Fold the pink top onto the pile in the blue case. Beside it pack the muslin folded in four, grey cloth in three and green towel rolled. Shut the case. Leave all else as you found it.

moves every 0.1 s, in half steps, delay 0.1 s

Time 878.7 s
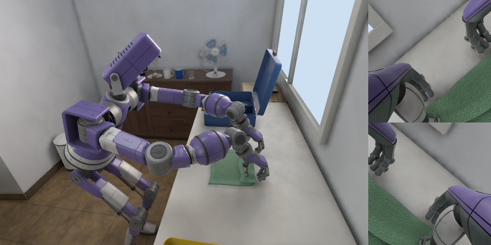C529 R561660418492600502599508494033t515523624i521571625m504571625r488570621e469613393 L570660458492600502407492536032t515477624i521429625m504430625r488430622e499612521

R497482501499500497500 L497484501499500497500
R496478501 L496480501
R489476501501500498500 L491476503501500498500
R487476502499500496500 L484474503501500496500
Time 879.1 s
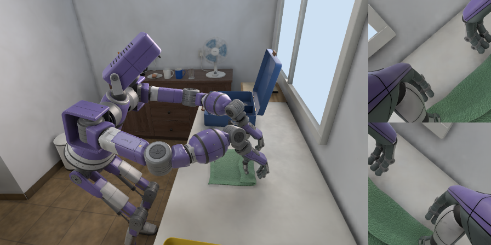C529 R560656418493600501600507494032t515523624i521570625m504570625r488570621e469612391 L569656458493600501407494536032t515477624i521430625m504430625r488430622e500611523

R489484503 L489482503
hold
L500500500
hold
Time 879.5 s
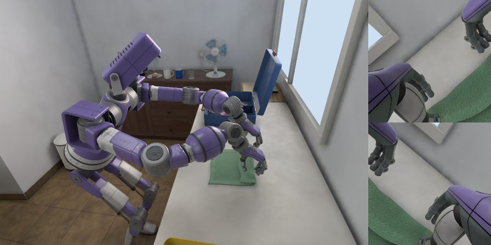C529 R558654419495600501600505494032t515523624i521570625m504570625r488570621e468611389 L567653458495600502407495536032t515477624i521430625m504430625r488430622e500610525

R497500501 L496500501
R482496503 L484496503498502499500
R467492506501500498500 L467492506499502497500
R451490510499500496500 L451490510499500496500
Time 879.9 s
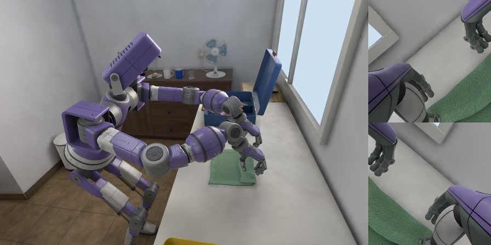C529 R556653419495600501600505494032t515523624i521570625m504570625r488570621e466612386 L565653459496600501407496536032t515477624i521430625m504430625r488430622e499611529

R441490513499500496500e468502454 L441492513499500496500e492502552
R435492513499498496500 L435494515497500495500e492500554
R437494514499498496500 L437496514
R435500513 L435500513
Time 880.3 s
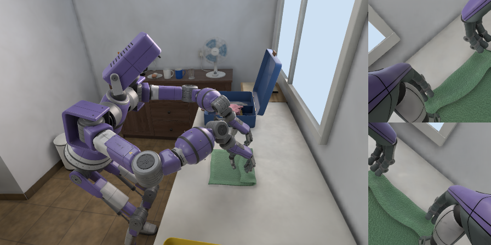C529 R544651421499600500600501495032t515523624i521570625m504570625r488570621e459613377 L553651461500600500407500536032t515477624i521430625m504430625r488430622e497611540

R435504513 L437504514500502500500
R437508514 L437508514
R439512514 L437512514
R439514514 L437516514
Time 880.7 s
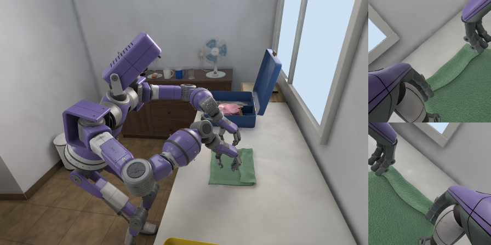C529 R531652425500600500600500495032t515523624i521570625m504570625r488570621e452616372 L539652464501600499407501537032t515477624i521430625m504430625r488430622e495614547

R441516513e475504480 L443516514
R451516510 L453516510
R464514508 L464514508
R482508505 L480510504
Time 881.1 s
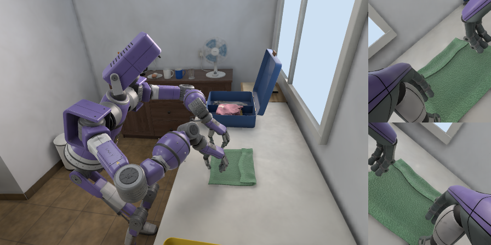C529 R519655427500600500600500495032t515523624i521570625m504570625r488570621e448617368 L528655467501600499407501537032t515477624i521430625m504430625r488430622e493616551

R493504502
hold
hold
hold
hold
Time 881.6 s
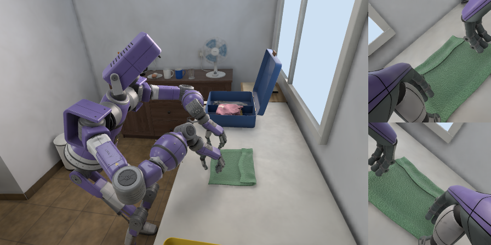C529 R518656427500600500600500495032t515523624i521570625m504570625r488570621e448617368 L527656467500600500407500537032t515477624i521430625m504430625r488430622e492616551

R512506487501496498500 L501506490501490498500e507498483
R524514476499492496500 L502512482501480498500
R526518477 L508516482501484498500
R520518489 L515518492501494498500
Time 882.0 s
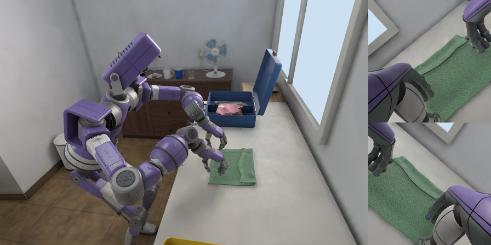C529 R521658424501600500600499498032t515523624i521570625m504570625r488570621e447618367 L527658465501600500404501529032t515477624i521430625m504430625r488430622e494617548

R513518500 L513520498
R504520501 L504520499
R500520500 L500520500
R500520500 L500518500
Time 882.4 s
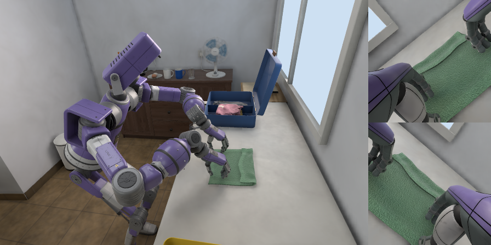C529 R523662424502600500600498498032t515523624i521570625m504570625r488570621e447620368 L529662464502600500404502528032t515477624i521430625m504430625r488430622e493619546

R500512500 L500512500
hold
hold
R500500500500498500500
hold
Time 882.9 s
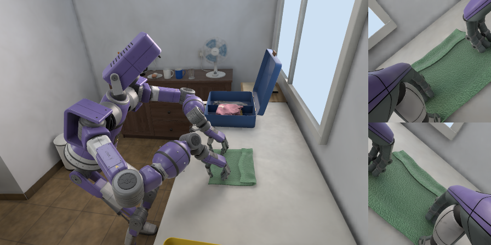C529 R523664424502600500600498499032t515523624i521570625m504570625r488570621e446621368 L529664464502600500404502528032t515477624i521430625m504430625r488430622e493620546

hold
hold
R500502500 L500502500
R500506500 L500506500
R500508500 L500508500
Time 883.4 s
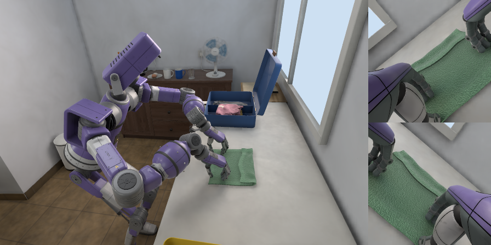C529 R523664424502600500600498499032t515523624i521570625m504570625r488570621e446621368 L529664464502600500404502528032t515477624i521430625m504430625r488430622e493620546

R500508500 L500510500
R500510500t500501500i500501500r500499500
Rt500505499i500499500m500499500r500495500 Lt500499500
Rt501510498i500496499m500497499 L500510500
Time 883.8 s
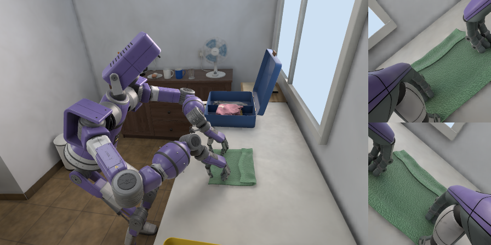C529 R523665424502600500600498499031t515524624i521570625m504570625r488568621e446621368 L529665464502600500404502528032t515477624i521430625m504430625r488430622e493621546

Rt501511498i500495499 Lt500497500i500501500m500501500r500504500
Lt501493499i500503500m500502500r500505500
Rt500502500i500498500r500499500 Lt501490498i500505499m500503499
Rt500498501i500500501m500499501 Lt501493499r500502500
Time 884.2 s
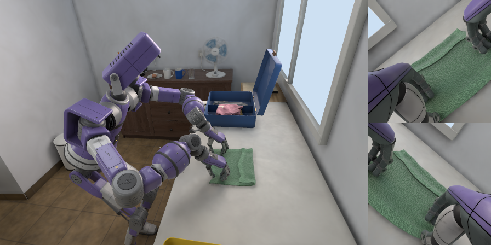C529 R523665424502600500600498499019t516533622i521567624m504567624r488565621e446621368 L529665464502600500404502528026t515473624i521432625m504432625r488434622e493621546

Rt499497501r500498500 Lt500498500i500502500m500501500r500502500
Lt500502501i500499501
Rt500504500i500497500m500497500r500498500 Lt500496499i500503500m500502500r500502500
Rt501516495i500490497m500494498 Lt501484495i500510498m500506499
Rt503528488i500483494m500490497r500498500 Lt503472488i500517494m500510497r500502500
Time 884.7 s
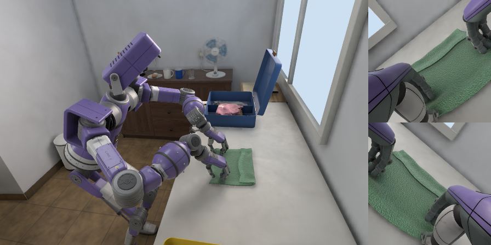C529 R523665424502600500600498499017t516533623i521565625m504565625r488563621e446621368 L529665464502600500404502528017t516466623i521435625m504434624r488437622e493621546

Rt503528487i499483494m500490497r500498500 Lt503474488i499516494m500509497r500502500
Rr500497500 L499508502i499514495m500508498r500503500
R500506500t502515493i499487496m500494499
R501508498t502516492i500486495m500493498r500497500 L499510502t503479490i500515495m501509498r500502500
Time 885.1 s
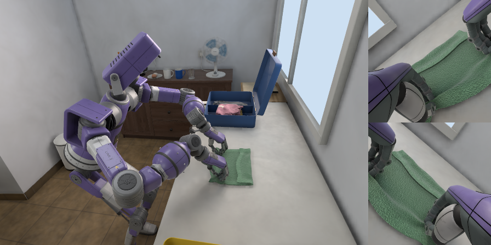C529 R523665424502600500600498499000t517549618i520558623m504558623r488560621e446621368 L529665464502600499404502528002t516457620i520441623m504439623r488440621e493621546

Rt502517491i500485494r500497500 Lt503478489i500516494m501509497r500503500
R499508497t503518490i500484494m501493498r500496500 Li500517494m501510497
Rm501492498 L499510502t503477489r500502500
Rt502519490 Lt502477488r500502500
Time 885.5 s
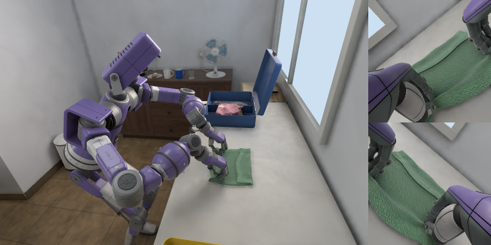C529 R523665424503600500600497499000t517548619i521556624m504556623r488556621e446621368 L529665464503600499404503528001t517457621i522441624m504440624r488443622e493621546

R498510499t502520489i499484493m500492497r500498500 Lt502476488i498518493m500511496
Rt502521489i499484493m500492497 L497510501t502475487r500502500
Ri499483493
Rr500499500 Lt502474487i498519492m500511496
Rt503522488m501492497 Lr500501500
R499508496m501492497r500499500
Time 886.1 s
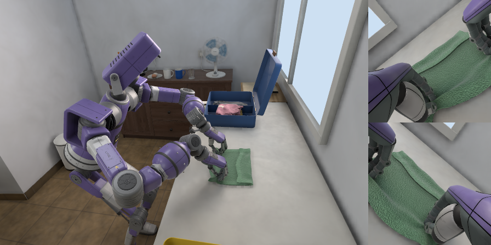C529 R523665424503600500600497499000t516548620i518556624m504555624r488553621e446621368 L529665464503600499404503528001t518457621i524442625m504441625r488445622e493621546

Ri502482492 L499510502t502473486i495519492m501512495r500502500
Rm501491496r500499500
Rt503523487
Ri493486494m500491496r500499500 Li496520491m500512495
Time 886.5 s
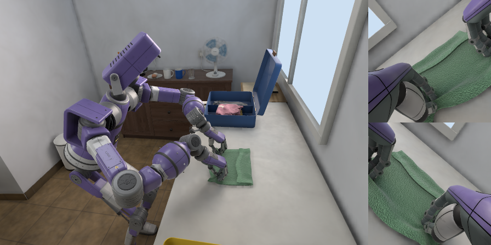C529 R523665424503600500600497499000t518549620i528552623m505554624r488552621e446621368 L529665464503600499404503528001t518457622i523441625m504441625r488447622e493621546

Ri492489495
R499510497i493487494m501490496r500499500
Ri497484492m501493497r500499500
Rt501487506i500503501m500502502
